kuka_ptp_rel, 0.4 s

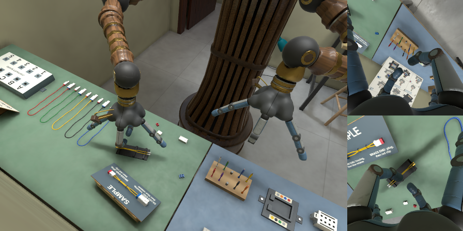R joints 33 82 -95 82 74 -75 -148, 834 -156 872, 21 2 -98, -92 -33 -20, 22, tips 0 -20 163, 146 0 158, 0 21 163, -146 0 157. L joints 57 77 -80 122 66 -96 55, 672 253 1014, 34 1 -94, -94 7 -34, 26, tips 0 23 163, 146 0 157, 0 -22 163, -146 0 157. Torso joints 291. Base. Camera 1151 198 1577, -57 -29 -77, -51 86 6

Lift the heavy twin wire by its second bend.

R: PTP_REL {A1 -2.04, A2 -0.54, A3 0.37, A4 -4.45, A5 2.56, A6 -1.61, A7 -2.94}
L: GRIP(25.8)
